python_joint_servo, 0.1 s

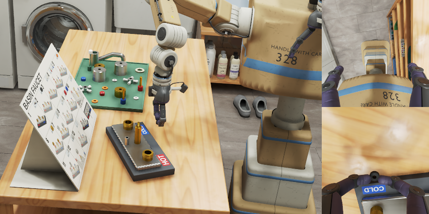R joints -35 124 19 109 -59 18 111, 336 -467 910, 0 0 -100, 94 34 0, 12, tips 0 -16 131, 0 12 131. L joints 165 -12 -119 81 -41 77 -69, 284 -8 1186, 0 0 -100, 0 -100 0, 126, tips 0 75 146, 0 -74 147. Torso joints 468. Base. Camera 1847 -322 1810, -87 -8 -48, -13 99 8
right.servo_j([-0.619, 2.170, 0.331, 1.899, -1.034, 0.315, 1.931])
right.gripper.move(0.012)
right.move_thumb(0.000, -0.016, 0.131)
right.move_index(0.000, 0.012, 0.131)
left.servo_j([2.880, -0.215, -2.085, 1.416, -0.719, 1.342, -1.213])
left.gripper.move(0.126)
left.move_thumb(0.000, 0.075, 0.146)
left.move_index(0.000, -0.074, 0.147)
torso.move(0.468)
base.move(0.000, 0.000, 0.000)

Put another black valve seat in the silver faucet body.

right.servo_j([-0.610, 2.205, 0.285, 1.691, -1.056, 0.437, 1.756])
right.gripper.move(0.000)
right.move_thumb(0.000, -0.012, 0.128)
right.move_index(0.000, 0.005, 0.127)
left.servo_j([2.880, -0.215, -2.086, 1.415, -0.719, 1.342, -1.213])
